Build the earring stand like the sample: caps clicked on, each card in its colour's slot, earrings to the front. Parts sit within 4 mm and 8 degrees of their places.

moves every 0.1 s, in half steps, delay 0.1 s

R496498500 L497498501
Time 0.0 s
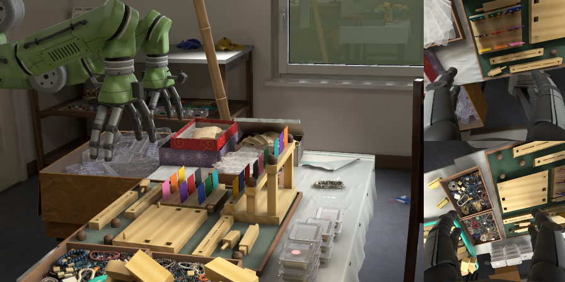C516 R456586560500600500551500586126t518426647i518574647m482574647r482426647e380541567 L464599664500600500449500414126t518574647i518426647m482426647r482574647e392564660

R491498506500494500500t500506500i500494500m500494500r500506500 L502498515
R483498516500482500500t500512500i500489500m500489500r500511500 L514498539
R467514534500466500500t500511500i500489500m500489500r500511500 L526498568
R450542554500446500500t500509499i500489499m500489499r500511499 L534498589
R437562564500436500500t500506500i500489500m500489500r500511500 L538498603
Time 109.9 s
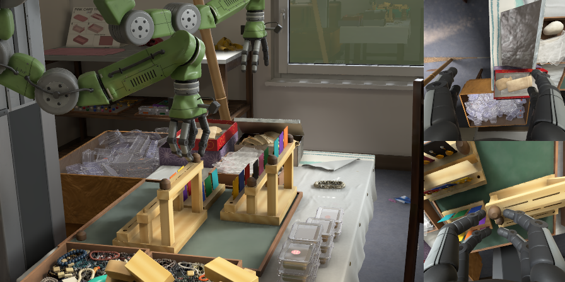C516 R486606613501600500446501416033t518476646i518525646m482517645r482482645e413563599 L537580772500600500466500406126t518574647i518426647m482426647r482574647e477536727

R484456492500502500500r500496501
R464480482500504500500i500499500e469480493 Le502502501
R436510470500508500500
R413536458500510500500m500501500r500499500
R398554451499512502500
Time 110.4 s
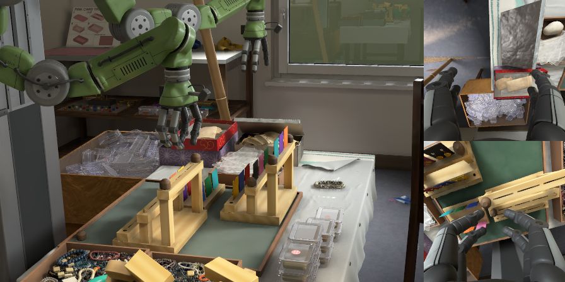C516 R477602609501600500442501418032t518476647i518524646m482523646r482477646e400562596 L537580772500600500466500406126t518574647i518426647m482426647r482574647e477536727

R397560450499512502500
R398564451499512502500
R400566452499512502500
R400568452499512502500
R402570454500512500500
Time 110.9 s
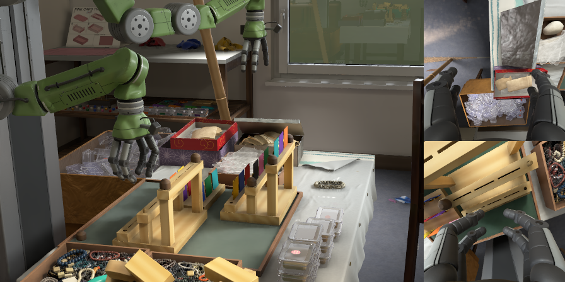C516 R449619596501600500433501426032t518476647i518524646m482524646r482476646e370567595 L537580772500600500466500406126t518574647i518426647m482426647r482574647e477536727

R403572455500512500500
R407576457499512502500
R423572464499510502500
R449560476
R473540486498502499500
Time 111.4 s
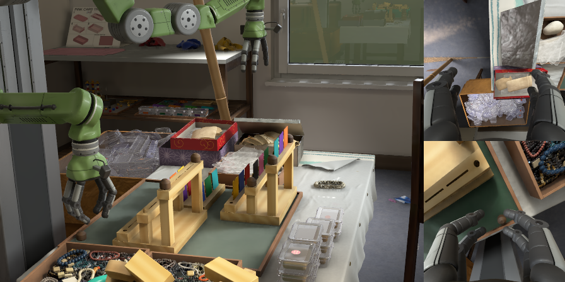C516 R426638585500600501426500433032t518476647i518524646m482524646r482476646e353565607 L536580772500600500466500406126t518574647i518426647m482426647r482574647e477536727

R490518494
hold
R499500497
hold
R501510498t500505500i500495500m500496500r500505500
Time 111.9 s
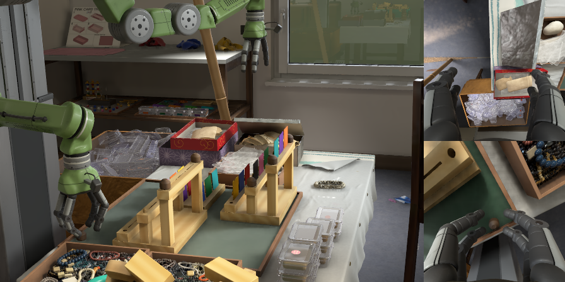C516 R424642584500600500425500433032t518476647i518524646m482524646r482476646e352565608 L537580772500600500466500406126t518574647i518426647m482426647r482574647e477536727

R501528498
R501530498t500505500i500495500m500496500
R498516499t500505500i500495500m500496500r500505500
R498504499m500496500
Rt500503499i500495499m500495499r500505499
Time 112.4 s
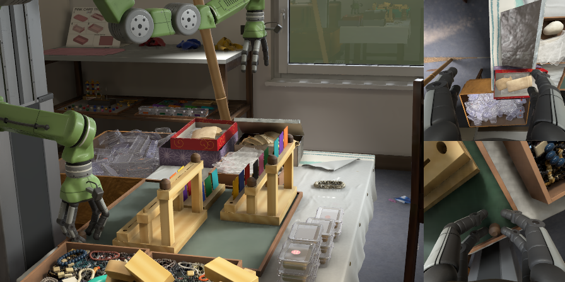C516 R425647584500600500425500433019t518483647i518518647m482519646r482482647e354567608 L537580772500600500466500406126t518574647i518426647m482426647r482574647e477536727

R500494500500502500500t500506497i500491496m500490496r500510496
R502484501500504500500t501500500i500499500m500497500r500502500
R516466505500520500500t500499501i500502501r500502500
R540450511500548500500m500497500
R556442511500568500500m500496500r500503500
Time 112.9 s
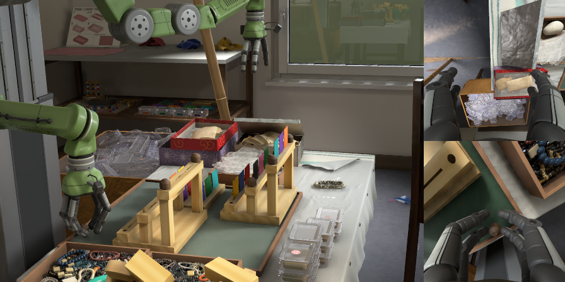C516 R428642585500600500418500443014t519485646i518515646m482519647r482482647e354566606 L537580772500600500466500406126t518574647i518426647m482426647r482574647e477536727

R562442506502578501500r500504499
R564446499502584501500m500495499
R560450490500586500500r500505499
R554452477500584500500
R550454468500584500500m500494498r500505498
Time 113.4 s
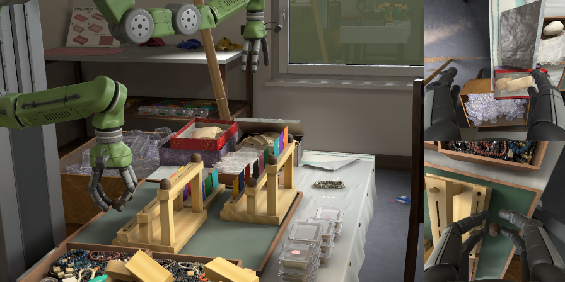C516 R445627585500600500401500515015t518484647i518516646m482518648r482482647e367571599 L537580772500600500466500406126t518574647i518426647m482426647r482574647e477536727

R548458457500584500500r500506498
R542464446500584500500
R537470440500578500500m500493498r500506498
R530480441500568500500r500507498
R519496453500550500500
